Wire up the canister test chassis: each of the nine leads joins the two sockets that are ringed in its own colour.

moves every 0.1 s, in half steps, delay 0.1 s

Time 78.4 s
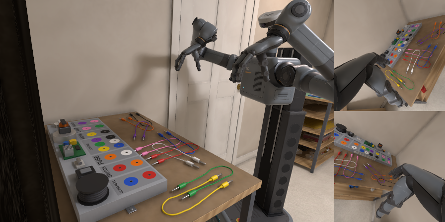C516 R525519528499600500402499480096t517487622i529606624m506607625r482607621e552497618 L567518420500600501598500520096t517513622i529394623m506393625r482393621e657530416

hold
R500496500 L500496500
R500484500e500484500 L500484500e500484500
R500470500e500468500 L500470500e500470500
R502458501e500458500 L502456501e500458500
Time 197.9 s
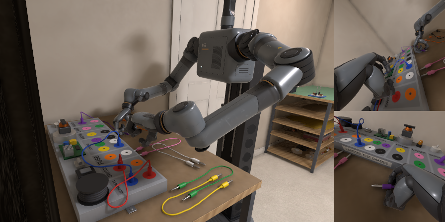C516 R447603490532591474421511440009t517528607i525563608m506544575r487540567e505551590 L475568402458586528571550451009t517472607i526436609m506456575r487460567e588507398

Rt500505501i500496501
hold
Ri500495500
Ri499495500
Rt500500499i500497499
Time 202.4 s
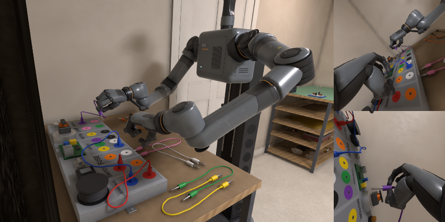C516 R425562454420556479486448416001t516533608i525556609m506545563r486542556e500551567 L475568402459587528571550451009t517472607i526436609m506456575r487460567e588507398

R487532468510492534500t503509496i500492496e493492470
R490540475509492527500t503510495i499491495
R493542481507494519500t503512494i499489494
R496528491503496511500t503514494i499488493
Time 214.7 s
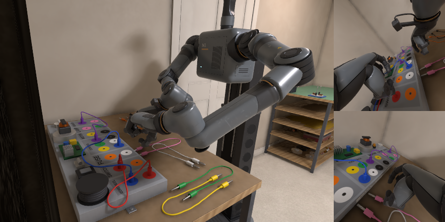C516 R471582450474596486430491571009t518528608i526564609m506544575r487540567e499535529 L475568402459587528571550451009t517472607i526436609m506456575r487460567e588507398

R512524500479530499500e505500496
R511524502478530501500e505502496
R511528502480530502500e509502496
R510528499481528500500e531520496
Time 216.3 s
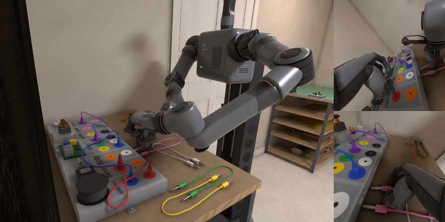C516 R471601449466590474457510590009t518528608i526564609m506544575r487540567e508539525 L475568402459587528571550451009t517472607i526436609m506456575r487460567e588507398

R500516500
R500512500
Rt500502499i500498500r500500499
Rt500506498i499494498m500500497r500500497
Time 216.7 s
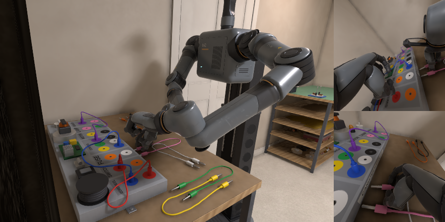C516 R471602449466590474457510590009t518529607i526564608m506544575r487540567e509539524 L476567402458586528571550451009t517472607i526436609m506456575r487460567e588507398

Rt500510496i499490496
Rt500510497i499491497m500500497r500500497
Rt500505499i500496499m500500497r500500497
Rt500502501i500499501m500500497
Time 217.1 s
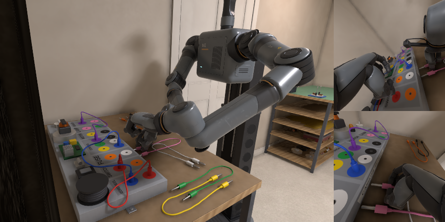C516 R471603449466590474457510590001t518534605i525558606m506544572r487541564e509539524 L475568402458586528571550451009t517472607i526436609m506456575r487460567e588507398

Rt500507498i499494498m500500497r500500497
Rt501514494i499488494m500500497r500500497
Rt502515494i499487494m500500497
Rt502515494i499487494m500500497r500501497
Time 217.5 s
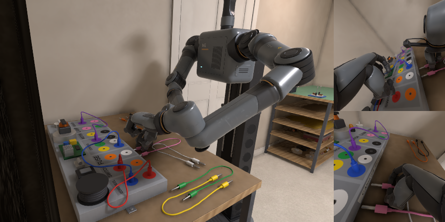C516 R471603449466590474457510590000t518535605i525558606m506544568r487541560e509539524 L475568402458586528571550451009t517472607i526436609m506456575r487460567e588507398

Ri499486494m500500497
Ri499486493r500501498
R499498502t502515493m500501498r500501498
R499488502
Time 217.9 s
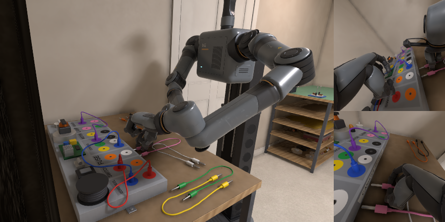C516 R471602449466590474457510590000t518535606i525558607m506544565r487542558e509539524 L475567402458586528571550451009t517472607i526436609m506456575r487460567e588507398

R499472502t503516493i499485492
R499460502t503513495i499488494m500500499
R501462503t503509497i499492496r500501499e480492509
R499470502t503507497i500494497
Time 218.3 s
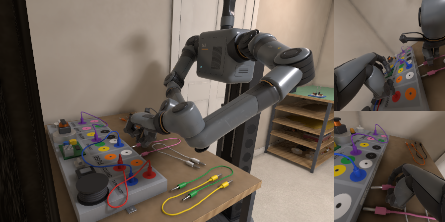C516 R471597449466591474457510590000t515536607i525557608m506545563r486543556e507539526 L475568401459586528571550451009t517472607i526436609m506456575r487460567e588507398

R500484500
Rr500500501
R500500500
hold
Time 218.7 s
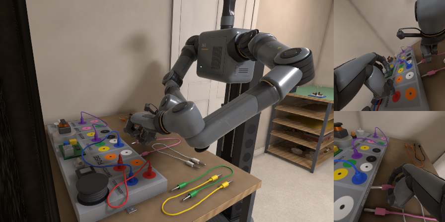C516 R471593449466590474457510590000t516535607i525558608m506545563r486543556e505538526 L475568401459587528571550451009t517472607i526436609m506456575r487460567e588507398

R499498502500498500500
R502488508508486498500e477494511
R504480517515474498500e455482517
R503476518521470496500t502508496i499492496e449474518
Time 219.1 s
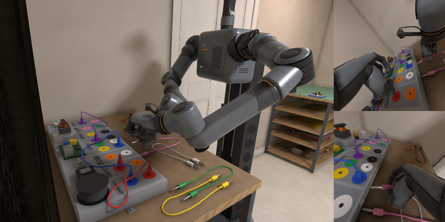C516 R472592450469592475451507587000t516535607i525558608m506545563r486543557e504538527 L475568402458586528571550451009t517472607i526436609m506456575r487460567e588507398

R503478518521468496500t503510495i499491495e458478514
R503480514521468496500t503512494i499489494
R503478514523468498500t503510495i499491495
R503478514522468499500t503509496
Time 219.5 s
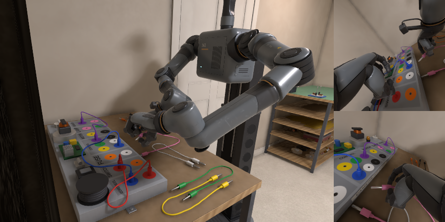C516 R473587454476596483432496573000t516535607i525557608m506545563r486543557e495533531 L475568402459587528571550451009t517472607i526436609m506456575r487460567e588507398

R502478513521468501500t503510495
R502480513522468502500t503509496
R502478513522468502500t503507497i500493497
R502478513521468501500
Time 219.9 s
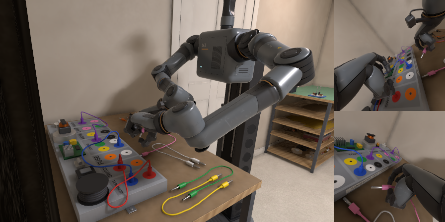C516 R473583457478597494417485554000t516535607i525557608m506545563r486543557e490530534 L475568402459587528571550451009t517472607i526436609m506456575r487460567e588507398

R504478512521468501500e473472509
R503478511521468504500
R503478511520468505500
R503476511520468505500
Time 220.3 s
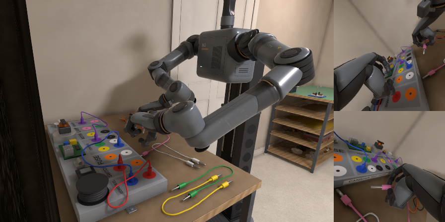C516 R474578460477597504407477530000t516535607i525558608m506545563r486543557e484525536 L475568402458586528571550451009t517472607i526436609m506456575r487460567e588507398

R501476510520470505500
R502478508522470506500
R502478508522468506500
R502476508519468507500e478462505
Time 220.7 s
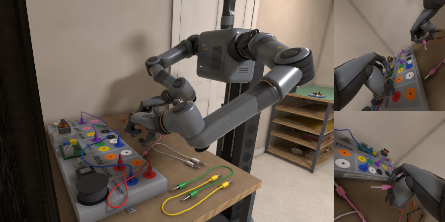C516 R474573462471595513405470503000t516535607i525558609m506545563r486543557e480519537 L475568402459587528571550451009t517472607i526436609m506456575r487460567e588507398

R502476508518468509500
R502476508518468509500
R502476508518468509500
R500476507520470510500
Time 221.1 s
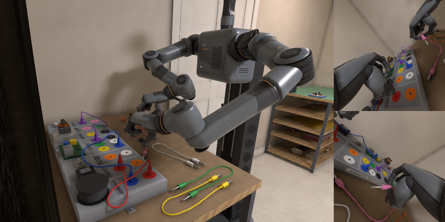C516 R474567463461590518409466476000t516535607i525558609m506545563r486543557e476511539 L475568402459586528571550451009t517472607i526436609m506456575r487460567e588507398

R503476507519468512500
R503476507519468512500
R501476506517470510500e487458506
R501476506516468512500e488452504
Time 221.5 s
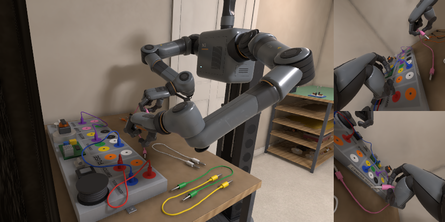C516 R474562465449584520421464450000t516535607i525558609m506545563r486543557e472504541 L475568402458586528571550451009t517472607i526436609m506456575r487460567e588507398

R501476506516468512500
R502476504516468512500
R502476504515470514500
R502476504516468517500
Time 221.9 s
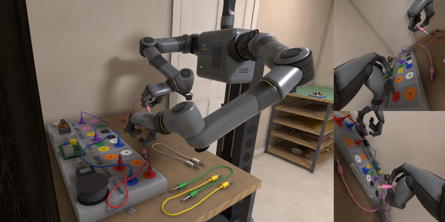C516 R474556466437576517439465429000t516535607i525558609m506545563r486543557e470494542 L475568402459586528571550451009t517472607i526436609m506456575r487460567e588507398

R501476506514468516500
R502476504514468516500
R501476503514468516500
R501476503514470516500
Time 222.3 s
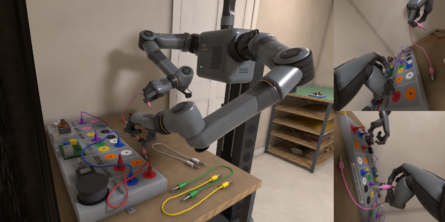C516 R474551466426566508462468413000t516535607i525558609m506545563r486543557e468485545 L475568402458586528571550451009t517472607i526436609m506456575r487460567e588507398

R502474504511470516500
R501460506509472515500
R501444506509478512500
R502420508505486508500e503438537
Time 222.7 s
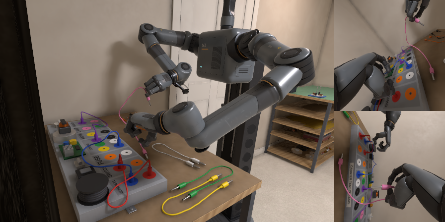C516 R474543466418557497484473405000t516535607i525558609m506545563r486543557e468476550 L475568401459586528571550451009t517472607i526436609m506456575r487460567e588507398

R502406508t501507496e507436542
R501432506
Rt501508496i499492496
R500496500t502508497i499493496
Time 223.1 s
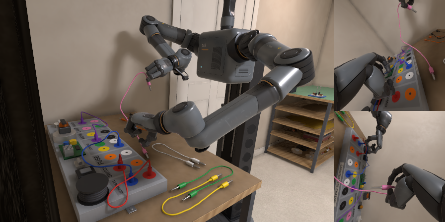C516 R474528468417556494489474404000t515535607i525557608m506545563r486543557e469465558 L475568402459586528571550451009t517472607i526436609m506456575r487460567e588507398

Rt502507497
hold
R500498500
R501464503
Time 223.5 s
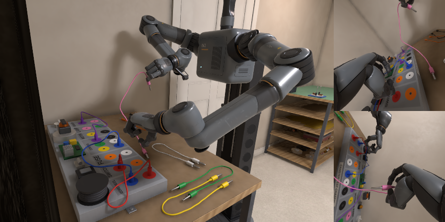C516 R474528467417556495489474404000t515535607i525557608m506545563r486543557e469465558 L475568401459587528571550451009t517472607i526436609m506456575r487460567e588507398

R500420507e511452535
R506394509t503507497e519438542
R514392508502500501500e523440540
R527396505t503509496i499492495e523448528
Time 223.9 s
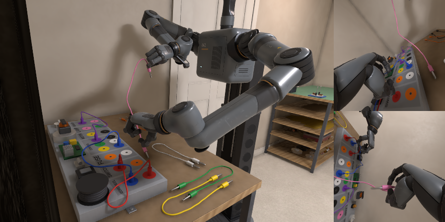C516 R475511469417556495489474404000t515535607i525557608m506545563r486543557e471457564 L475568402459587528571550451009t517472607i526436609m506456575r487460567e588507398

R540400499t502508496i499493496e504492509
R558414493t503510495i500491495e485530479
R569428491t503512495i499490494e495514455
R575444490t504514494i499488493
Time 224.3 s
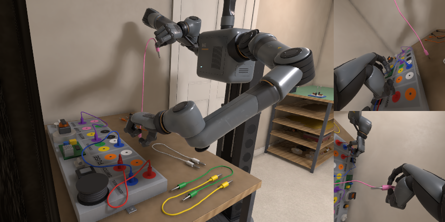C516 R485491468417556495489475404000t515535607i525557608m506545563r486543557e472454566 L475568402459587528571550451009t517472607i526436609m506456575r487460567e588507398

R573462488t504515493i499487492
R546510493498502503500t505516491i499485490
R513560498497506505500t505515492i499486491
R490594501496508502500t505515492e495532459
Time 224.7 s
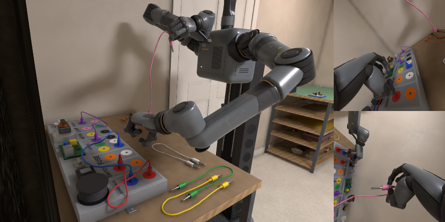C516 R498488466416554495488474404000t514536607i525557608m506545563r486543557e475451554 L476567401458586528571550451009t517472607i526436609m506456575r487460567e588507398

R485606502496508502500t505516492i499485490e498536454
R487608502497510505500e499542448
R492610502497510505500e499548448
R492608502498508503500e504550451
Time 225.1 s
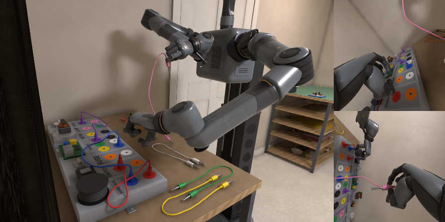C516 R494511467414552500482471406000t514536607i525557608m506545563r486543557e474459544 L475568402459587528571550451009t517472607i526436609m506456575r487460567e588507398

R486606503498510503500
R471602505495510504500
R455596508495508504500
R435582510498508503500e494534501
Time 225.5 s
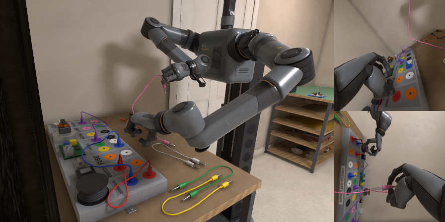C516 R490533467413549504477467408000t514536607i525557608m506545563r486543557e474471535 L475568401458587528571550451009t517472607i526436609m506456575r487460567e588507398

R421566510498510503500e489516514
R408546512498510503500e485506528
R401532512497508505500t506515492e482498536
R394522512497508505500t505513494i499487492e483494539
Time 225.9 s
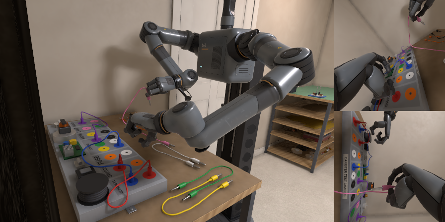C516 R472546470412546510472465411000t514536607i525557608m506545563r486543557e472476537 L475568402458587528571550451009t517472607i526436609m506456575r487460567e588507398

R393516514498510503500t505508496i499491494r500500499e487496537
R396514513498510503500t505507497i500492495e489500533
R395514510497508505500t505510496i499490494e490502527
R395514510497508505500t504512494i499488493e486522538
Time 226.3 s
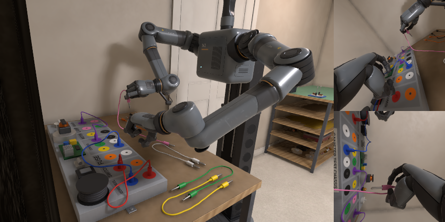C516 R449549473411543515467462413000t515535607i525557608m506545563r486543556e469475545 L475568402459587528571550451009t517472607i526436609m506456575r487460567e588507398

R397514512497508505500t504514493i499487492r500500501e483540546
R396518513497508505500t504516492i499485491e486544541
R394518512497508505500t505517491i499485490
R397524512499508506500
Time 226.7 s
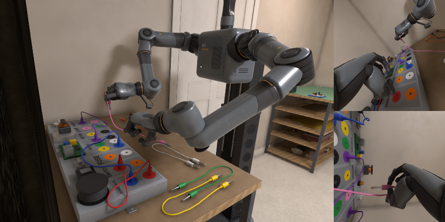C516 R426553477411540520463459417000t515536607i525557608m506545563r486543556e467482553 L475568402458587528571550451009t517472607i526436609m506456575r487460567e588507398

R400530509499510506500e498550511 Le500498500
R412544509498508503500
R426554509498506503500
R445554506498504503500
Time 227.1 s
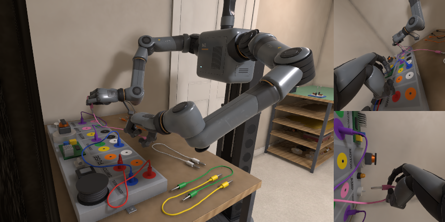C516 R406560480411537526459457419000t515536607i525557608m506545563r486543557e466492555 L475568402459587528571550451009t517472607i526436609m506456575r487460567e588507398

R466550502
R484534499e507540500
R493518500t505515492e504528505
R497508501t504511495i499489493r500500499e502512504
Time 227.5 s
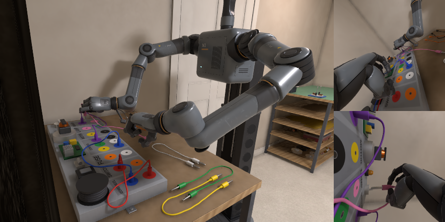C516 R399569481411536527458456420000t515536607i525557608m506545563r486543557e468502553 L475568401459587528571550451009t517472607i526436609m506456575r487460567e588507398

Rt504506498i500493496
hold
hold
Rt503507497
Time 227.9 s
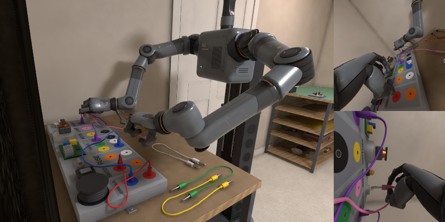C516 R398570481411536527458456420000t516535608i525557609m506545563r486543556e469504553 L475568402459587528571550451009t517472607i526436609m506456575r487460567e588507398

hold
hold
R503510499
R504522498
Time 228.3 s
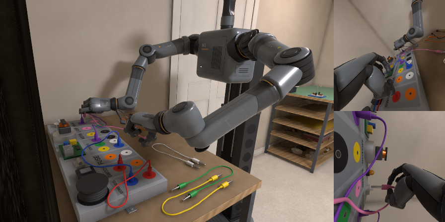C516 R398570481411536527458456420000t516535608i525557609m506545563r486543556e468503553 L475568402459587528571550451009t517472607i526436609m506456575r487460567e588507398

R504528498
R503524499
R503518499
R502512501
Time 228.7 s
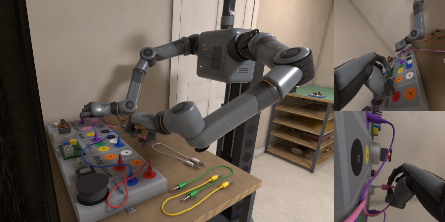C516 R399575480411536527458456420000t516535608i525557609m506545563r486543556e470507551 L475568402459587528571550451009t517472607i526436609m506456575r487460567e588507398

R500508500
R500510500
R502512501
R502512501t502508496r500500501
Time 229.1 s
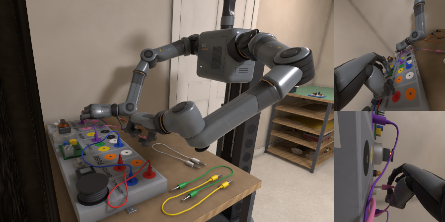C516 R399577480411535527458456420000t516535607i525557608m506545563r486543556e471510551 L475568402458587528571550451009t517472607i526436609m506456575r487460567e588507398

Rt503510495i499491494
R500510500t504512494i499489493
Rt503508496i499492495
Rt503507497i499493496
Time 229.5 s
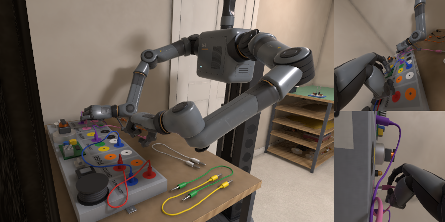C516 R399579480411536527458456420000t515535607i525557608m506545563r486543557e471511550 L475568402459587528571550451009t517472607i526436609m506456575r487460567e588507398

hold
hold
hold
R495494492
